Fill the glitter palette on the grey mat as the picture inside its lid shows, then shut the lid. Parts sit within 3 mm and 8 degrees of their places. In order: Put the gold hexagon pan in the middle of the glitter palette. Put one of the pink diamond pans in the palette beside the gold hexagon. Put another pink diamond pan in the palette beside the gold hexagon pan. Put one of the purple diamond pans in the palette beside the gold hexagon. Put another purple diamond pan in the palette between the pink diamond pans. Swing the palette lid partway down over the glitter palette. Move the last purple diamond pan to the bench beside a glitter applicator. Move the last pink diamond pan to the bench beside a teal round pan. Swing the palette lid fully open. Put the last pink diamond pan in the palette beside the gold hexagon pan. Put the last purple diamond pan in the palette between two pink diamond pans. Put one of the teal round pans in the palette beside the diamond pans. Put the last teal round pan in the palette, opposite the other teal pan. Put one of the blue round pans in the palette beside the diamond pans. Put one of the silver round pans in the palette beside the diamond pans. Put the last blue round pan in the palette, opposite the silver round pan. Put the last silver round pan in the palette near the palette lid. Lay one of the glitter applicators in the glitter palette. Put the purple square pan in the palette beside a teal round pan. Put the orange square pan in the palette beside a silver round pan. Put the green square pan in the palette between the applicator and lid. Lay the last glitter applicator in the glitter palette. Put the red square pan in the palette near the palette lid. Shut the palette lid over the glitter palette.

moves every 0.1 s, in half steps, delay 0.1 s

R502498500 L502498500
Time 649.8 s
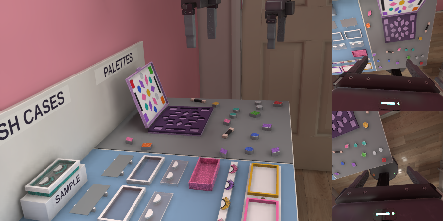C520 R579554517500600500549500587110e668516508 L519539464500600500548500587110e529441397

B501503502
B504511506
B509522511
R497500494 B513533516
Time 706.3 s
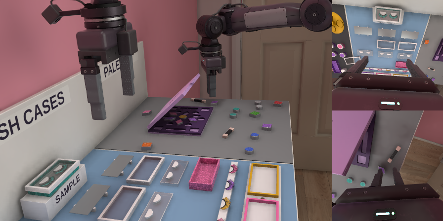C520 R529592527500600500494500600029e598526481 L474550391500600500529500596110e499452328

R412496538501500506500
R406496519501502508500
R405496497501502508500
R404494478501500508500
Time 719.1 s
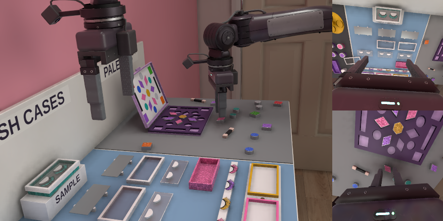C520 R532594484500600500493500600029e615527465 L474550391500600500529500596110e499452328

R502514502500502500500
R502516502
R502514500
R502510500
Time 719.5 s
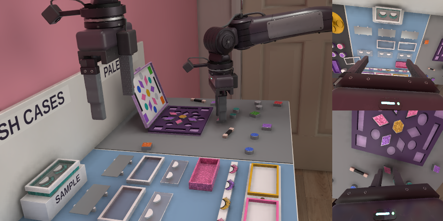C520 R532597484501600500494500600029e615527468 L474550391500600500528500596110e499452328

hold
R502502500
R502500500500500500484
hold
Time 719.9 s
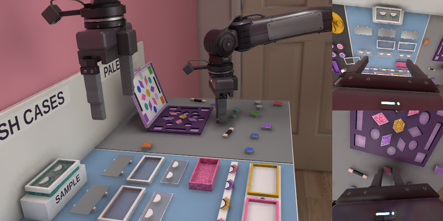C520 R532598484500600500494500600029e615527469 L474550391500600500529500596110e499452328

hold
hold
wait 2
R502500500500500502494
hold
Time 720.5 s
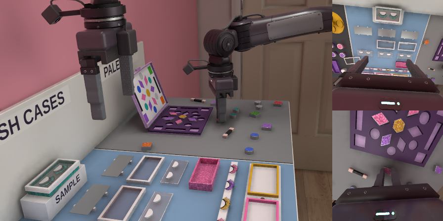C520 R532598484501600500494500600018e615527469 L474550391500600500529500596110e499452328

R502500502500500500500
hold
hold
R498488502500506500500
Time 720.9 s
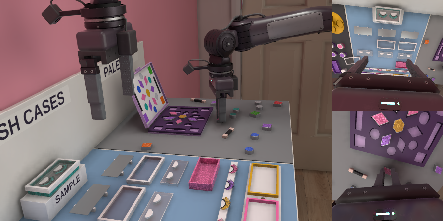C520 R532598484500600500494500600018e615527470 L474550391500600500528500596110e499452328

R491476505500514500500
R468474514500522500500
R447480527500528500500
R436488533500532500500
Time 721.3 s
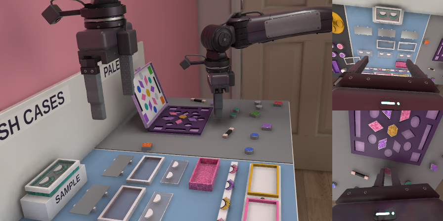C520 R529594485500600500504500600018e612527466 L475550391500600500529500596110e499452328

R438494532500532500500
R457500524502526502500
R476502515502520502500
hold
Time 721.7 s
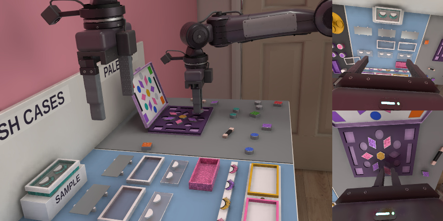C520 R516593492501600500526500597018e600528468 L474551391500600500529500596110e499452328

R500500502
R502500500
hold
R502500500
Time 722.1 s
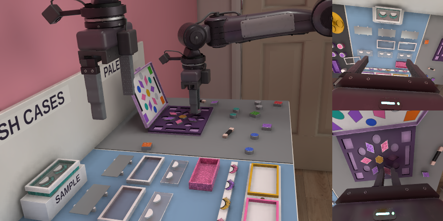C520 R514594493500600500530500595018e599528469 L475550391500600500528500596110e499452328

R502506500500502500500
R504510499
R504510499
R502510500
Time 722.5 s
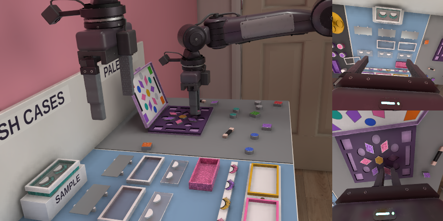C520 R514595493500600500531499595018e599528470 L474550391500600500529500596110e499452328

R500510500
R500508500
hold
hold
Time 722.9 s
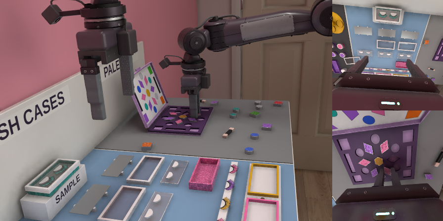C520 R514597493500600500531499595018e599528471 L474550391500600500528500596110e499452328

R502500500500500500510
R502498500498500500506
hold
hold
hold
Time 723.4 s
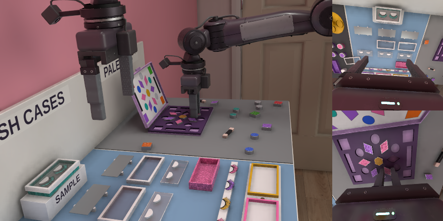C520 R514597493500600500531500595018e598528471 L474550391500600500528500596110e499452328

hold
hold
hold
R502488500
R504478503500498500500
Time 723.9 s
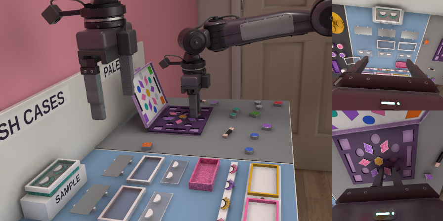C520 R514597493500600500531500595024e598528471 L474550391500600500529500596110e499452328

R520480526500488500500
R535486552500478500505
R550490576500472500500
R558492589500472500500
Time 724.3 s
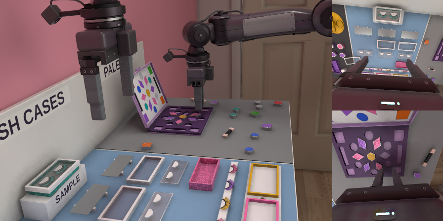C520 R519593500500600500520500598024e599528469 L474550391500600500528500596110e499452328

R558498587500472500500
R548504572500472500500
R533506550502476500500
R520506530502484500500
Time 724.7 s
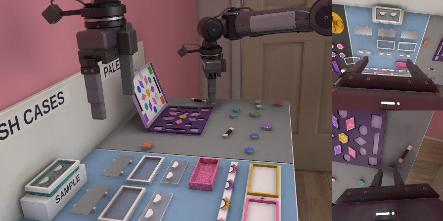C520 R530593518500600500499500600029e600528471 L474550391500600500528500596110e499452328

R511504511500492500500
hold
hold
R500498500
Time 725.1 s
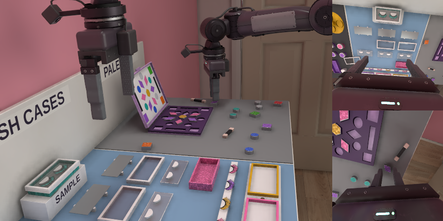C520 R532594520500600500493500600029e601528473 L474550391500600500528500596110e499452328

hold
R502506500
R502512500500502500500
R502514500
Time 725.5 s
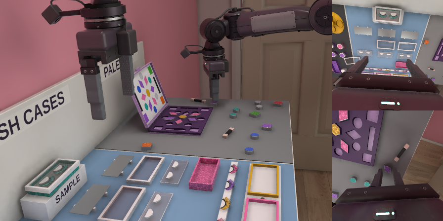C520 R532595520500600500494500600029e601528474 L474550391500600500529500596110e499452328

R502514498
R502510500
R502504500
hold
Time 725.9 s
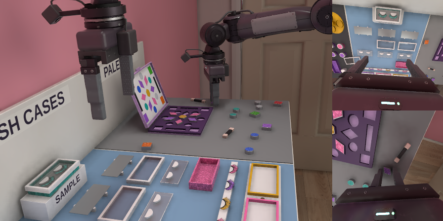C520 R532598520500600500494500600029e603527476 L474550391500600500529500596110e499452328

hold
R500500498500500500484
hold
R502498500
hold
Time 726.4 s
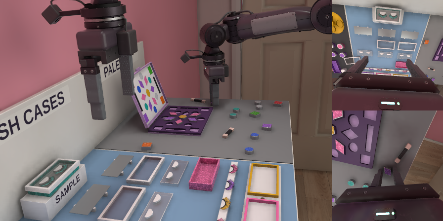C520 R532598520500600500494500600029e603527476 L474550391500600500528500596110e499452328

R502498500
hold
hold
hold
R497488494500488500494
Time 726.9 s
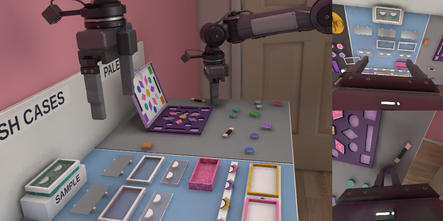C520 R532598520500600500494500600018e603527476 L474550391500600500529500596110e499452328

R486476486500474500500
R455474462500460500500
R427480437500448500500
R411488423500444500500
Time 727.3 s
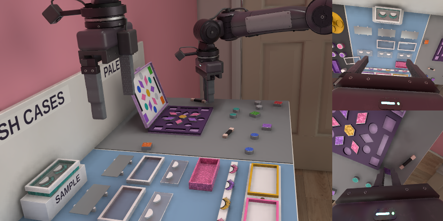C520 R525594514500600500471500596018e599527476 L475550391500600500529500596110e499452328

R414494427500444500500
R439500448500452502500
R467502468498464502500
R488502485498480500500
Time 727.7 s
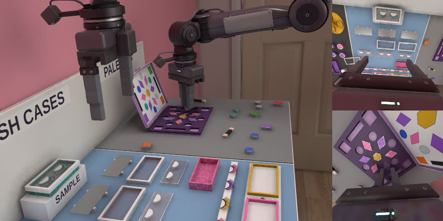C520 R508593501500600500437500578018e589526480 L474551391500600500529500596110e499452328

hold
hold
hold
R502504500
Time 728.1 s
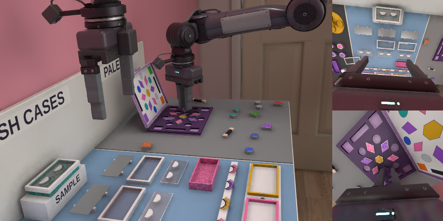C520 R508594500501600500433500574018e587525481 L474550391500600500528500596110e499452328

R502510500500502502500
R502512500
R502510500
R502508500
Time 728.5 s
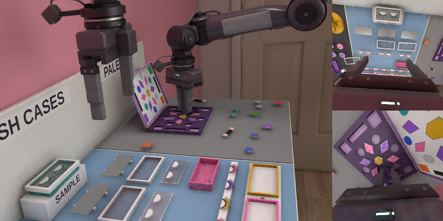C520 R507596500500600500433500575018e588525482 L474550391500600500529500596110e499452328

R502506500
hold
hold
R502500500500500500510
R502498500500500500506
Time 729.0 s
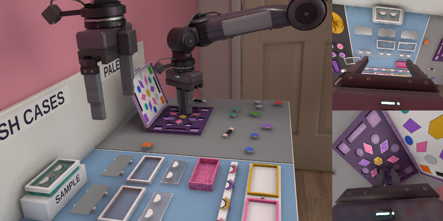C520 R507597500500600500433500575018e588525483 L474550391500600500528500596110e499452328

hold
hold
hold
hold
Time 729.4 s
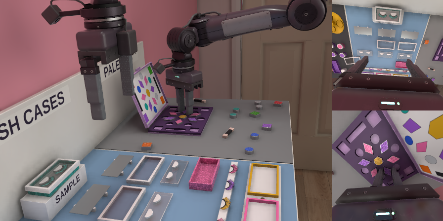C520 R507597500500600500433500575024e588525483 L474550391500600500529500596110e499452328

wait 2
R502488498
R506478497500504500500
R523480493500524500500
R547488488500546500507
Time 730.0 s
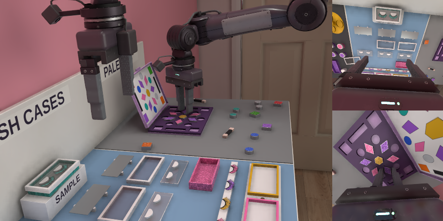C520 R508595500500600500434500575024e588525482 L474550391500600500529500596110e499452328

R568492483500556500500
R580492479500558500500
R586492476500558500500
R584494477500558500500
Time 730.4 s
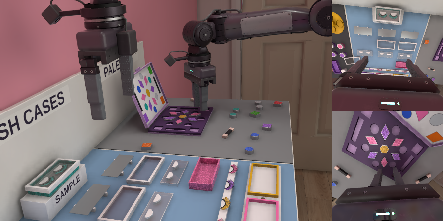C520 R521593496500600500468500595031e601528470 L475550391500600500529500596110e499452328

R574500480500558500500
R562506484500554498500
R545510488500546498500
R526510495500536500500
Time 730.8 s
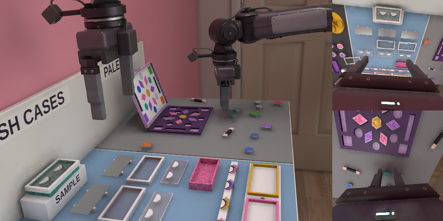C520 R537592492500600500511500599031e617526461 L475550391500600500528500596110e499452328

R512506498500520500500
hold
hold
R502506500
